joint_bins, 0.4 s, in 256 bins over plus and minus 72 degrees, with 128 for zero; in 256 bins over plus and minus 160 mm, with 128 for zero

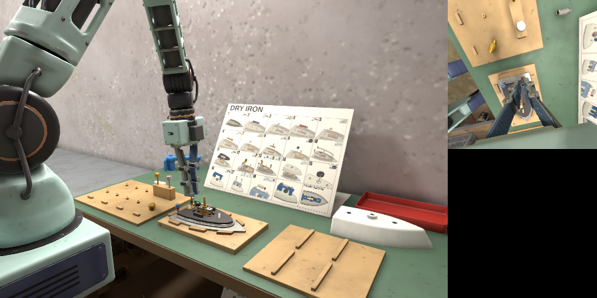R joints 11 29 30 117 -29 42 -53, 442 83 916, 1 -9 -100, 100 4 0, 10. Torso joints 369. Base. Camera -108 -480 1204, 75 62 -23, 63 -78 -2

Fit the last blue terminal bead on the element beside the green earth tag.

127 129 128 128 128 128 129 0 128 128 128 128
